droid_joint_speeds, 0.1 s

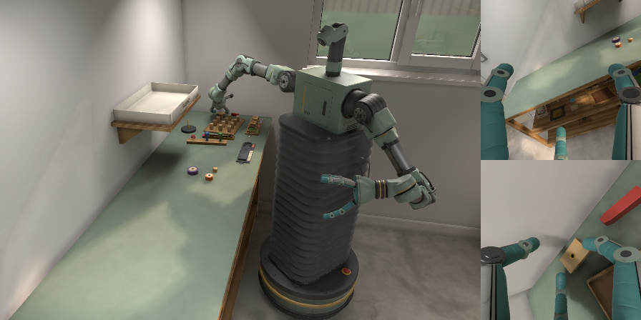R joints 10 95 -80 62 86 -56 -36, 4 -895 47, -50 -57 -65, 43 48 -76, 70, tips 0 -43 145, 37 22 145, -37 22 145. L joints -12 42 39 118 -93 78 -155, 408 357 240, 68 -71 -18, -71 -70 4, 142, tips 0 82 147, 71 -41 147, -71 -41 147. Torso joints 376. Base. Camera 1197 965 875, -52 -71 -48, -81 58 2

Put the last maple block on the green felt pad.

[-0.02, -0.08, -0.01, -0.07, -0.02, 0.04, 0.01, 0.51, 0.000, 0.000, 0.000, 0.000, 0.000, 0.000, 0.000, 0.000, 0.000, 0.00, 0.00, 0.00, 0.00, 0.00, 0.00, 0.00, 0.00, 0.000, 0.000, 0.000, 0.000, 0.000, 0.000, 0.000, 0.000, 0.000, 0.000, 0.000, 0.000, 0.00]
